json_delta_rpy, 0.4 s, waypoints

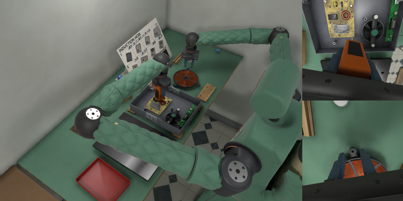R 709 -450 58, 0 0 -100, -90 -44 0, 32. L 620 -29 205, 0 0 -100, -99 16 0, 42. Base. Camera 1 787 1289, 42 -51 -75, -76 -64 0

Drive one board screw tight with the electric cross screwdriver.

{"right": {"position": {"x": -0.1, "y": 0.0, "z": 0.0}}, "left": {"position": {"x": -0.1, "y": -0.1, "z": -3.0}, "rotation": {"roll": 0.0, "pitch": -0.1, "yaw": -0.1}, "grip": 0.29}, "base": {"forward": 0.1, "left": 0.1, "turn_left": 0.0}}
